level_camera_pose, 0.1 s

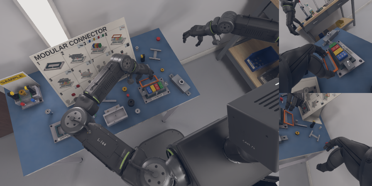R 298 734 559, 0 100 0, -92 0 40, 52, tips 13 7 104, 20 72 105, 5 72 105, -8 34 56, -18 33 51. L 57 795 369, 8 98 -16, -91 1 -41, 54, tips 13 -6 104, 20 -73 105, 6 -72 105, -8 -34 56, -18 -33 50. Base. Camera 1711, 4 94 35, 100 -4 0
R574684390500600500408500540052t500500500i500500500m500500500r500500500l500500500 L514699342508598484409501459054t500500500i500500500m500500500r500500500l500500500 B500500500

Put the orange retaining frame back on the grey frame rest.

Rl501500499 L512702343507599485408500460032t500487500i500512500m500512500
